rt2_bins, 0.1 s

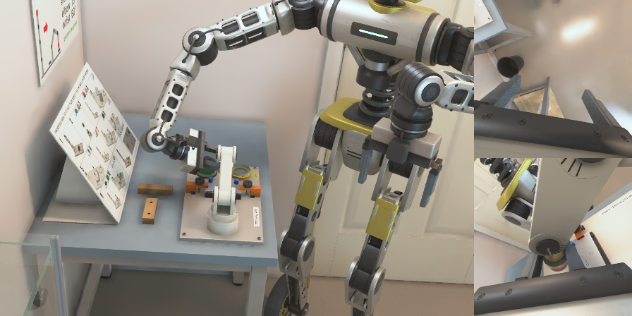R 302 -280 102, -69 63 -36, 71 47 -52, 36. L 528 235 353, 0 0 -100, 0 100 0, 110. Base. Camera 1469 452 936, -74 -44 -51, -55 83 8

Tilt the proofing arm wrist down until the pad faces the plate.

0 130 130 128 136 116 128 205 128 128 128 128 128 128 0 128 128 128
